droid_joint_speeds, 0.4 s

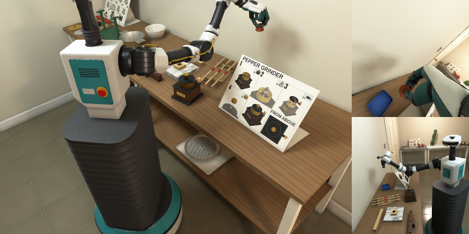R joints 71 38 63 -30 -104 51, 469 -664 377, 3 -24 -97, -12 -97 23, 11, tips 15 34 124, 24 60 125, 6 60 125, -11 43 56, -22 42 51. Torso joints 297. Base. Camera -871 -511 909, 74 17 -65, 17 -98 -7

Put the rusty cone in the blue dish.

[-0.35, 0.08, -0.01, 0.22, 0.13, 0.26, 1.00, 0.000, 0.000, 0.000, 0.000, 0.000, 0.000, 0.000, 0.000, 0.000, 0.000, 0.000, 0.000, 0.000, 0.000, 0.000, 0.000, 0.000, 0.000, 0.000]
